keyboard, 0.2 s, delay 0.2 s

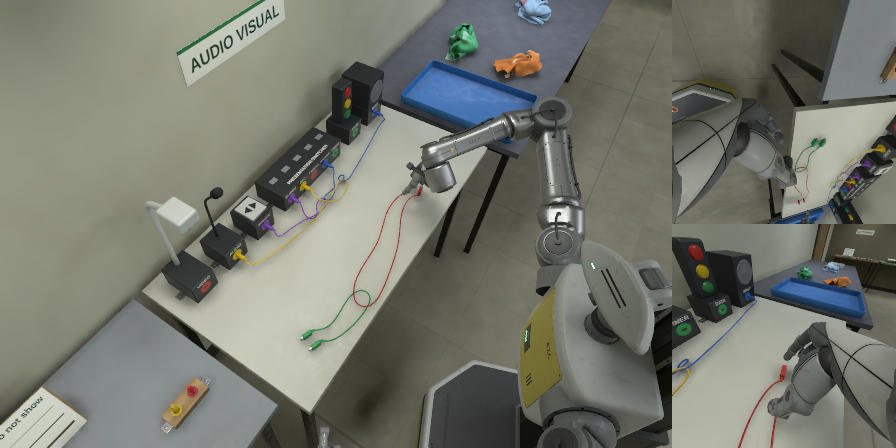R 247 1104 1026, -43 88 20, 44 1 90, 46, tips 12 8 134, 16 94 136, 7 47 80, -11 43 71. L -28 1049 233, -6 8 99, -1 -100 8, 11, tips 17 -31 122, 18 -71 123, 7 -47 80, -11 -44 71. Base. Camera 1206, 0 79 61, 100 0 0

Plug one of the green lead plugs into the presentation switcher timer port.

R> a27 f2 s45 q5 x23 thumb 1 5 0 index 0 -7 0
